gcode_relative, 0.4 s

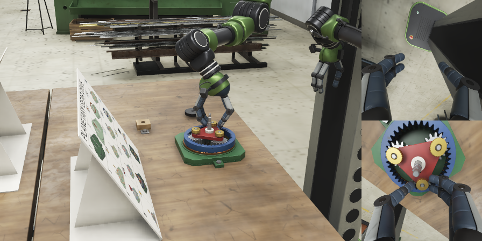R 490 127 74, 0 0 -100, 73 -68 0, 28, tips 0 -23 145, 12 23 146, -12 22 147. L 39 64 112, -1 0 -100, -97 -24 0, 70, tips 0 44 146, 12 -42 147, -12 -44 146. Base. Camera 1010 1247 622, -32 -86 -41, -94 35 0

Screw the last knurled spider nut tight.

T1 G91 G1 X0.0 Y0.0 Z0.0 A0.0 B0.0 C0.0 S18.8
T1 M100 (thumb) 0.0 2.4 -0.7
T1 M100 (index) 0.0 -1.6 0.1
T1 M100 (middle) 0.0 -3.8 0.1
T2 G91 G1 X0.0 Y0.0 Z0.0 A0.0 B0.0 C0.0 S70.1
